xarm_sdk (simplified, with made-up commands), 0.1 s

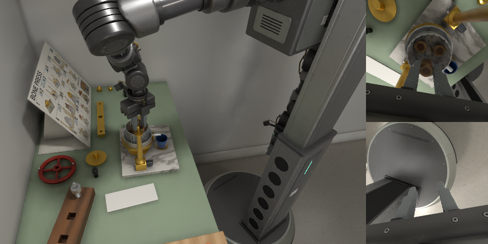R 83 -172 523, 3 24 -97, 47 -86 -19, 40. L 245 506 910, 0 1 -100, 11 -99 -1, 26. Base. Camera -405 830 1572, 58 -47 -66, -59 -81 6
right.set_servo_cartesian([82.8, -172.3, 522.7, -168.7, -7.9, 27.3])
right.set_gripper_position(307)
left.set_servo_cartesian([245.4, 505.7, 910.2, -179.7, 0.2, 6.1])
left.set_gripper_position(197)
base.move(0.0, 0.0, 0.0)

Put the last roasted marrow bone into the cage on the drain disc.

right.set_servo_cartesian([82.8, -172.5, 522.6, -168.7, -7.9, 27.3])
left.set_servo_cartesian([245.3, 505.9, 891.0, -179.8, -0.3, 6.1])
left.set_gripper_position(0)
